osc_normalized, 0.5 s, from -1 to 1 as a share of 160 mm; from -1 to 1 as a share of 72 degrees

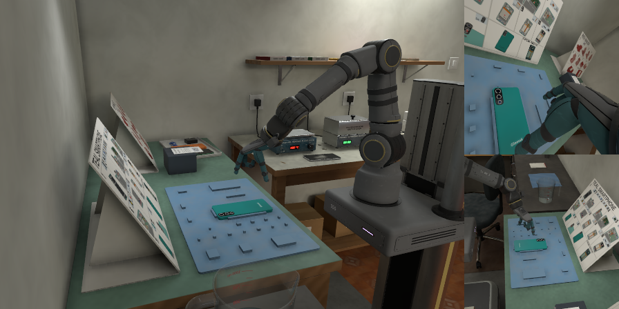R 455 -64 119, 0 0 -100, 59 -81 0, 61, tips 13 -11 103, 13 89 104, 5 37 62. Base. Camera 804 749 452, -32 -90 -30, -94 33 1

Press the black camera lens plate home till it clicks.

done
